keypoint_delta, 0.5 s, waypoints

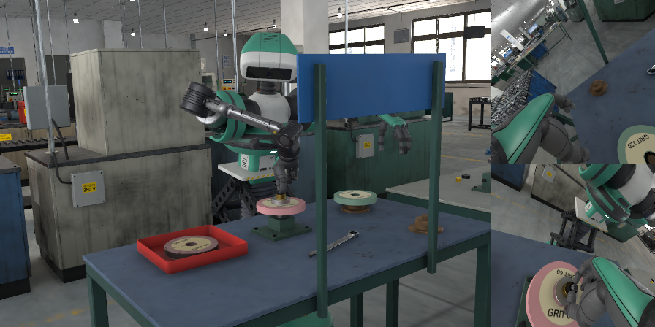R 96 352 1471, 0 100 0, -8 0 100, 6, tips 18 32 106, 18 62 107, 7 44 69, -10 40 61, -21 40 55. L 494 257 1674, 0 100 -1, -57 1 82, 78, tips 15 0 125, 24 -93 126, 6 -94 126, -10 -40 66, -21 -39 59. Base. Camera 475, -1 17 99, 100 4 0

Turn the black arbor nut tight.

R501501497482501516521501484t501507497i502490496m500500494r500501496l500501497 L502501498500498498495501506t500500500i500500500m500500500r500500500l500500500 B500500501
